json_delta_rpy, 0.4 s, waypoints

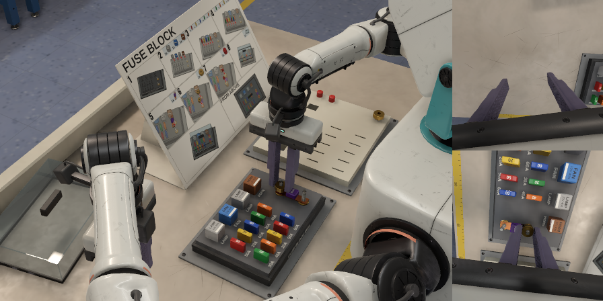R 390 -78 46, 0 0 -100, 99 14 0, 23. L 391 334 146, 0 0 -100, 32 -95 0, 80. Base. Camera -100 726 953, 46 -59 -66, -79 -62 0

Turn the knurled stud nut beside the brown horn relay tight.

{"right": {"position": {"x": -0.3, "y": 0.7, "z": 0.8}, "rotation": {"roll": 0.1, "pitch": -0.1, "yaw": -51.7}, "grip": 0.00}, "left": {"position": {"x": 0.3, "y": 0.2, "z": 0.7}}}
